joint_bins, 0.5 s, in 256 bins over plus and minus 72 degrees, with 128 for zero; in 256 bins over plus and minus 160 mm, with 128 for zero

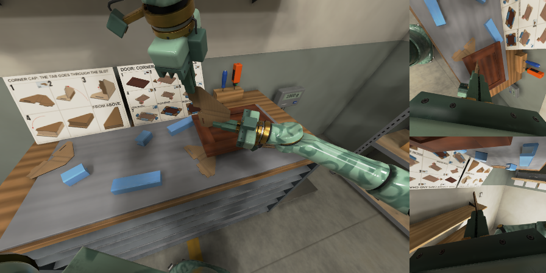R joints 72 35 -77 100 -29 26 63, 498 49 216, 9 100 1, -93 9 -37, 2. L joints 138 34 -96 111 139 -105 15, 449 112 353, 37 -3 -93, 93 -8 37, 2. Torso joints 307. Base. Head 12 45. Camera 158 17 495, 69 15 -71, 21 -98 0

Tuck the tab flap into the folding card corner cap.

125 127 132 128 121 129 114 1 128 129 128 131 128 129 130 0 128 128 128 128 128 128
